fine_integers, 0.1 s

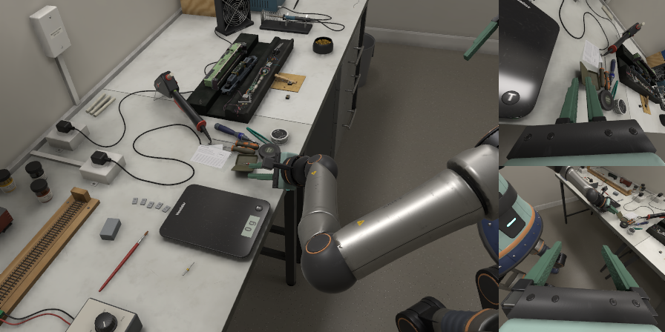R 364 -63 264, -16 84 -52, 98 18 -1, 80. L 512 445 41, 79 34 -51, 62 -42 66, 13. Camera -225 730 796, 69 -26 -68, -41 -91 -7
36439,-6312,26414,-14352,-17094,-7899,8000,51165,44544,4096,20337,15345,14065,1268

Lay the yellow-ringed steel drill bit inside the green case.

36435,-6319,26424,-14353,-17093,-7904,8000,49292,45099,5039,20511,16082,13793,2868
